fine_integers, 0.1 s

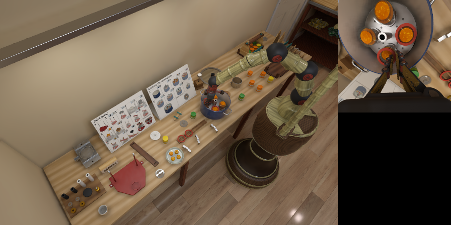R 532 302 110, 8 -9 -99, -64 76 -12, 6. Base. Camera 13 1244 1435, 41 -40 -82, -70 -72 0
53232,30176,10970,-10631,29035,-1673,643,0,0,0

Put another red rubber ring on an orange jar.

53414,30061,10680,-10631,29035,-1673,0,-2,-6,0
